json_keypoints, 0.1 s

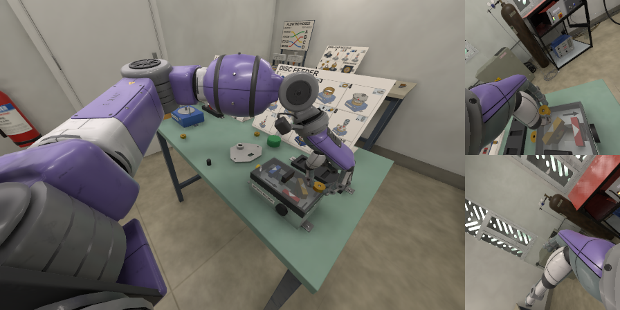R 453 -298 495, 96 28 5, 28 -95 -11, 96, tips 15 -12 123, 21 106 124, 4 106 125, -13 107 122. L 489 124 89, 0 1 -100, -36 93 1, 18, tips 16 -30 124, 24 -63 125, 6 -63 125, -10 -43 56. Base. Head 49 37. Camera 169 66 372, 52 60 -61, 76 -65 0
{"right": {"points": [338.2, -330.8, 489.8, 437.3, -242.4, 501.7, 469.6, -353.1, 488.8], "thumb": [14.9, -12.0, 123.1], "index": [21.1, 105.6, 124.2], "middle": [3.9, 106.3, 125.3], "ring": [-12.5, 106.7, 121.6]}, "left": {"points": [488.9, 123.7, 209.5, 481.8, 142.1, 89.6, 495.4, 106.5, 89.4], "thumb": [15.8, -30.0, 124.4], "index": [23.7, -63.2, 125.4], "middle": [5.8, -63.1, 125.1], "ring": [-9.8, -42.7, 55.5]}, "base": [0.0, 0.0, 0.000], "head": [0.863, 0.654]}

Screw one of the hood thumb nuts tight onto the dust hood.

{"right": {"points": [338.5, -331.0, 490.2, 437.6, -242.7, 502.1, 469.9, -353.4, 489.4]}, "left": {"points": [489.3, 122.8, 209.3, 490.2, 134.9, 89.4, 488.2, 112.0, 89.2], "thumb": [16.5, -48.1, 118.7], "index": [22.5, -55.8, 123.2], "middle": [6.3, -55.1, 122.4], "ring": [-9.8, -42.8, 55.3]}, "base": [0.0, 0.2, 0.000]}
